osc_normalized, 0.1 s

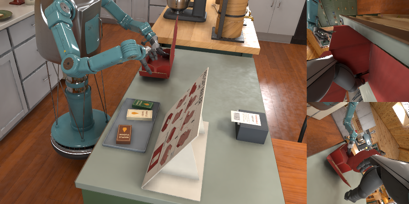R 556 -273 146, 40 32 -86, -2 94 34, 76, tips 15 1 124, 21 92 125, 4 92 125. L 568 114 30, 81 12 -57, -14 99 0, 0, tips 16 -32 122, 20 -43 123, 5 -46 123. Base. Camera 795 -1454 739, -15 82 -56, 98 21 4

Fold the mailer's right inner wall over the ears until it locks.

[0.017, -0.075, -0.113, 0.000, 0.000, 0.000, -0.59, 0.000, 0.000, 0.000, 0.000, 0.000, 0.000, 0.000, 0.000, 0.000, 0.000, 0.000, 0.000, 0.000, 0.000, 0.000, 1.00, 0.000, 0.000, 0.000, 0.000, 0.000, 0.000, 0.000, 0.000, 0.000, 0.000, 0.000, 0.000]
